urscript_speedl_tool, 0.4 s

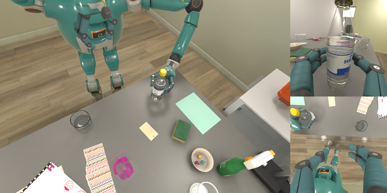R -118 309 413, 0 100 0, -76 0 -65, 49, tips 0 -34 146, 12 33 147, -12 33 147. L 128 597 449, -44 0 -90, -90 -2 44, 56, tips 0 39 146, 12 -34 147, -12 -34 147. Camera 690, 8 84 54, 100 -9 0

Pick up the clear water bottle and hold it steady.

speedl(in_tool([0.027, -0.018, 0.021, 0.03, 0.06, 0.05]), a=5) # right
rq_move(154) # right
set_thumb([0.000, 0.000, 0.000]) # right
set_index([0.000, 0.000, 0.000]) # right
set_middle([0.000, 0.000, 0.000]) # right
speedl(in_tool([0.028, 0.008, 0.018, 0.00, 0.00, 0.04]), a=5) # left
rq_move(179) # left
set_thumb([0.000, -0.008, -0.002]) # left
set_index([0.000, 0.008, -0.001]) # left
set_middle([0.000, 0.007, -0.001]) # left
